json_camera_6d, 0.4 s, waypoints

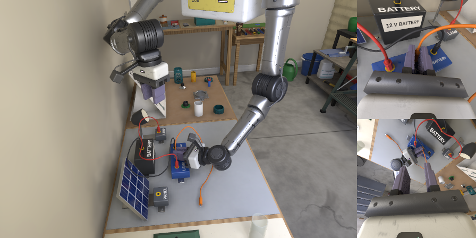R -73 -68 692, 6 82 57, -75 -34 57, 32. L -2 136 929, -86 -2 51, 44 -53 72, 11. Base. Camera 697, -6 -82 -57
{"right": {"position": [-0.073, -0.068, 0.692], "rotation": [-0.657, 0.463, -0.595, -0.751, -0.339, 0.567], "gripper": 0.032}, "left": {"position": [-0.002, 0.136, 0.929], "rotation": [-0.254, -0.847, -0.467, 0.441, -0.532, 0.723], "gripper": 0.011}, "base": [0.000, 0.000, 0.000]}

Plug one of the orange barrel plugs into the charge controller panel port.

{"right": {"position": [-0.072, -0.069, 0.692], "rotation": [-0.657, 0.463, -0.594, -0.751, -0.339, 0.567], "gripper": 0.032}, "left": {"position": [-0.001, 0.135, 0.928], "rotation": [-0.277, -0.845, -0.458, 0.441, -0.535, 0.721], "gripper": 0.025}, "base": [0.000, 0.000, 0.000]}
